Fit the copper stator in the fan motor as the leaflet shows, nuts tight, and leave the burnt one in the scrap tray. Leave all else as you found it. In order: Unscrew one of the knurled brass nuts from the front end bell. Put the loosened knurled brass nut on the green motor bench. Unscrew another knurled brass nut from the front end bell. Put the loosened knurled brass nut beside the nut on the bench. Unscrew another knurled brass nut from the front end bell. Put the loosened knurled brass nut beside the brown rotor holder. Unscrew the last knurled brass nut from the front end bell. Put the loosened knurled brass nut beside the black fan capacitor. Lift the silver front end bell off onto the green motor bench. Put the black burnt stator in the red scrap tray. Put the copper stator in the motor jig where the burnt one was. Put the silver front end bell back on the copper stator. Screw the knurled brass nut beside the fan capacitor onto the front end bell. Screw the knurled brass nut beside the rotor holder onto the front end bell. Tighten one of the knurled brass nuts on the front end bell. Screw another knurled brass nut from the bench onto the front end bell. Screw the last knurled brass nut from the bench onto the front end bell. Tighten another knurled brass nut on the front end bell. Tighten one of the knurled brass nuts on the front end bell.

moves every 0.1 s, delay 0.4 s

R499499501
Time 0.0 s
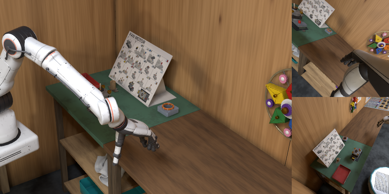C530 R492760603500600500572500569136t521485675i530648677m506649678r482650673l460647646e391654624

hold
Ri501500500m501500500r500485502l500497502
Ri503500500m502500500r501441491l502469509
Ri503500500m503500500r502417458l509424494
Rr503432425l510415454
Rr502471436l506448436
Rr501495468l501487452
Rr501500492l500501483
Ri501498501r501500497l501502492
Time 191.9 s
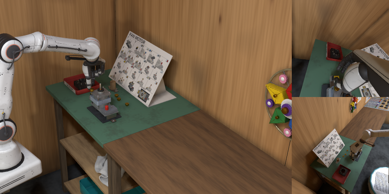C530 R435768760500600500494500600028t525546675i533595678m509595678r486557594l470555584e366677663

R503500486t496484503
R496500489t500484503
R490500494t502488502
R487500499t504493501
R487499502t504498501
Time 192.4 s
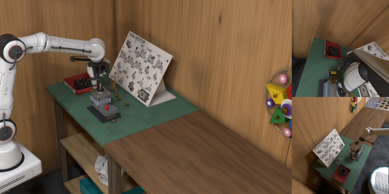C530 R440768757500600500494500600028t518546675i533595678m509595678r486557594l470555584e368678663

R487499504t505503500
R488499508t506506500
R491499511t505510499
R497499511t503513498
R504499509t500513498
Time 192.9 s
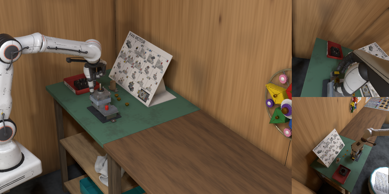C530 R435768755500600500494500600047t518527678i533595678m509595678r486557594l470555584e365676661

R510499503t498510498
R513499498t496506499
R515499496t493503499
R515499495t491497501
R512499491t490492501
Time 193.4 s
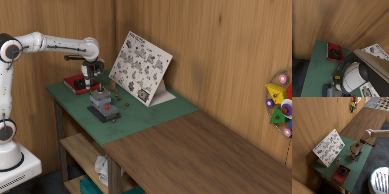C530 R433768760500600500494500600035t527538677i533595678m509595678r486557594l470555584e365677662

R510501487t491489502
R505501485t490483503
R499500487t491477505
R491500493t499481504
R488500498t502486502
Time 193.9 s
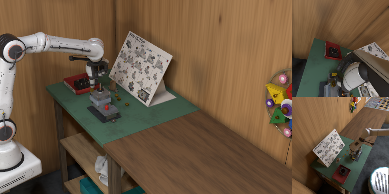C530 R439768759499600500494500600020t525554673i533595678m509595678r486557594l470555584e368678664

R492499500t504495501
R497499500t504500500
Rt504503500
Rt504506500
R499499499t505508499
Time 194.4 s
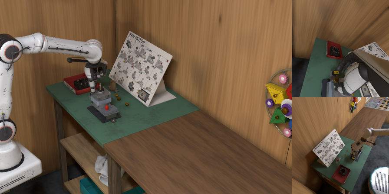C530 R437768755500600500494500600045t516528677i533595678m509595678r486557594l470555584e366677661

R500499494t505509499
R501499485t505510499
R502498484t504509499
Rt501504499
Rt499500500
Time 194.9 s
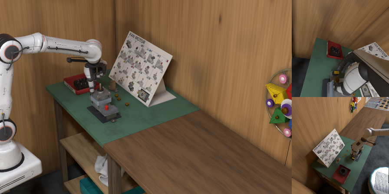C530 R437768755500600500494500600044t519530678i533595678m509595678r486557594l470555584e366677661

hold
hold
R499494499t499499500
R499484499
R503474502500502500500
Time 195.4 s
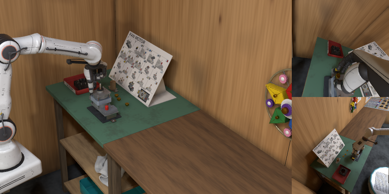C530 R437768750500600500494500600035t523539676i533595678m509595678r486557594l470555584e364676659

R507467507500506500500
R512473514500511500500
R516485520500515500500
R520499523500517500500
R521507524501517499500
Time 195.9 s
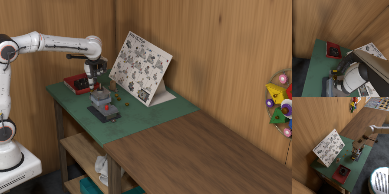C530 R438760751500600500496500600036t522538677i533595678m509595678r486557594l470555584e363676659

R521511524501518499500
R520511523501518499500
R520511523501518499500
R520512523501518498500
R520515524501518498500
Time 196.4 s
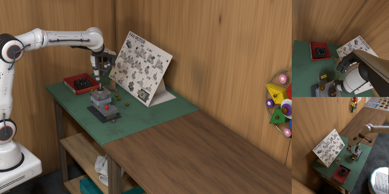C530 R448757763499600499525501597036t522537677i533595678m509595678r486557594l470555584e367677663

R519518524501518499500
R519527522501517499500
R517536520500515498500
R512542514500511498500
R506542508501506499500
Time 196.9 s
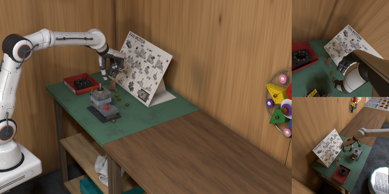C530 R459764775499600500556501583036t522537677i533595678m509595678r486557594l470555584e373681672

R503536502501503499500
R501527500
R500516499
R500506499
hold
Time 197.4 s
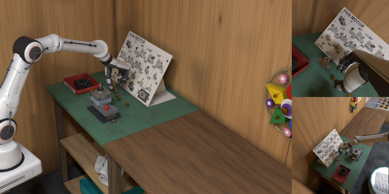C530 R466783784499600500572501569036t522537677i533595678m509595678r486557594l470555584e380688683

hold
R499501498t500501500
R499507498502500498500t500505500i500495500m500495500
R499514498503500497500
R499514499t500505500i500495500m500495500
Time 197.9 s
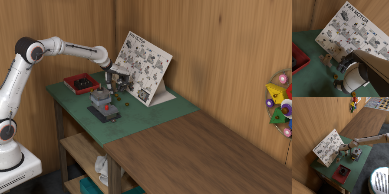C530 R466789784500600500572500569036t522537677i533595678m509595678r486557594l470555584e382689685

R499511499t500504500i500495500m500495500
R499505499t500504500i500495500m500495500
Rt500504500i500495500m500495500
R500501499t500505500i500495500m500495500
Rt500505500i500495500m500495500
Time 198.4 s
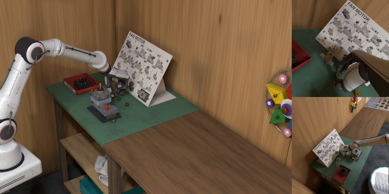C530 R466795784503600502572496569025t522543677i533590678m509590678r486557594l470555584e382689685

Rt500506500i500495500m500495500
Rt500502500i500497500m500495500
Rt500506498i500498499m500498499
Rt501515495i499494497m500495497r500500497l500501498
Rt502523492i498491496m499492495r500500496l501500496
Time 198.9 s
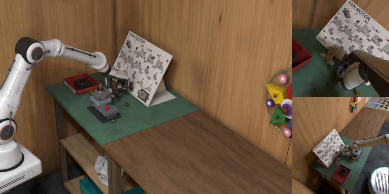C530 R466795784502600502572497569013t522547677i534582678m509582678r486557594l470555584e382689685

R500500499t502524492i498489496m499490495r500500496l501501496
R500497499r500500496l501501496
R500493499r500500496l501501496
R500485499i497489496r500501496
R500476499t502521493r500501496l500501497
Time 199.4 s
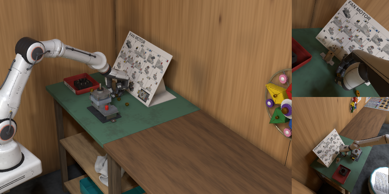C530 R466796784502600502572497569009t522550676i534581678m509580677r486557590l470555581e382689685

R499465496
R499457492500498500500r499501496l500501497
R498454484500496500500
R496455475500494500500
R494461465500491501500r500502498l500501499
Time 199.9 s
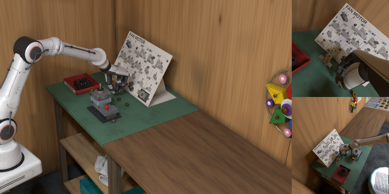C530 R466788783503600503572496569008t522551676i534581678m509579677r486558584l470557576e381688684

R494467458499489501500
R493473453499488501500
R492476451499488501500r499502499
R493479451499488501500
R494484455499489501500
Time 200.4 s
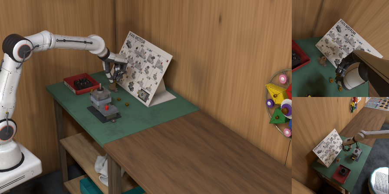C530 R464766771503600503564496577008t522551676i534581678m509579677r486559580l469559573e373681672

R495502468499492501500
R497520484499496501500
R499525494
R500517498
R500508499
